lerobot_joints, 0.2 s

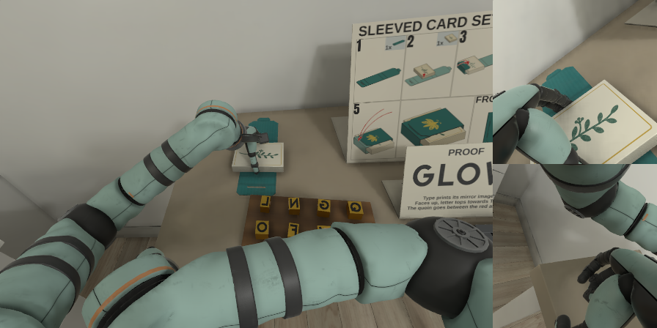R joints 99 -5 -73 101 74 -104 106, 293 250 34, 1 1 -100, 64 77 2, 28, tips 13 11 90, 13 67 91, 5 36 62. L joints 56 47 -24 100 66 -96 88, 641 211 16, 7 -25 -97, -97 -24 0, 81, tips 13 12 103, 18 -91 103, 4 -89 105. Torso joints 132. Base. Head 22 30. Camera 224 35 440, 63 32 -70, 36 -93 -10
{"right_j1.pos": 99.5, "right_j2.pos": -4.7, "right_j3.pos": -72.8, "right_j4.pos": 101.4, "right_j5.pos": 74.1, "right_j6.pos": -103.5, "right_j7.pos": 105.8, "right_grip.pos": 35, "right_thumb_x.pos": 13.1, "right_thumb_y.pos": 10.9, "right_thumb_z.pos": 90.5, "right_index_x.pos": 13.2, "right_index_y.pos": 67.3, "right_index_z.pos": 91.5, "right_middle_x.pos": 5.4, "right_middle_y.pos": 36.3, "right_middle_z.pos": 62.0, "left_j1.pos": 55.8, "left_j2.pos": 46.7, "left_j3.pos": -24.5, "left_j4.pos": 100.0, "left_j5.pos": 66.0, "left_j6.pos": -95.6, "left_j7.pos": 88.3, "left_grip.pos": 100, "left_thumb_x.pos": 13.1, "left_thumb_y.pos": 12.1, "left_thumb_z.pos": 102.6, "left_index_x.pos": 17.8, "left_index_y.pos": -90.9, "left_index_z.pos": 102.8, "left_middle_x.pos": 3.8, "left_middle_y.pos": -89.0, "left_middle_z.pos": 105.1, "t1.pos": 132.3, "forward.pos": 0.0, "left.pos": 0.0, "turn_left.pos": 0.0, "pan.pos": 21.8, "tilt.pos": 29.8}

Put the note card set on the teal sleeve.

{"right_j1.pos": 99.5, "right_j2.pos": -4.7, "right_j3.pos": -72.8, "right_j4.pos": 101.4, "right_j5.pos": 74.1, "right_j6.pos": -103.5, "right_j7.pos": 105.8, "right_grip.pos": 35, "right_thumb_x.pos": 13.1, "right_thumb_y.pos": 10.9, "right_thumb_z.pos": 90.4, "right_index_x.pos": 13.4, "right_index_y.pos": 67.2, "right_index_z.pos": 91.4, "right_middle_x.pos": 5.4, "right_middle_y.pos": 36.2, "right_middle_z.pos": 62.8, "left_j1.pos": 55.9, "left_j2.pos": 46.6, "left_j3.pos": -24.5, "left_j4.pos": 99.5, "left_j5.pos": 66.2, "left_j6.pos": -95.4, "left_j7.pos": 88.0, "left_grip.pos": 100, "left_thumb_x.pos": 13.1, "left_thumb_y.pos": 16.0, "left_thumb_z.pos": 101.6, "left_index_x.pos": 17.9, "left_index_y.pos": -96.9, "left_index_z.pos": 99.8, "left_middle_x.pos": 3.8, "left_middle_y.pos": -96.0, "left_middle_z.pos": 102.1, "t1.pos": 132.2, "forward.pos": 0.0, "left.pos": 0.0, "turn_left.pos": 0.0, "pan.pos": 21.8, "tilt.pos": 29.8}
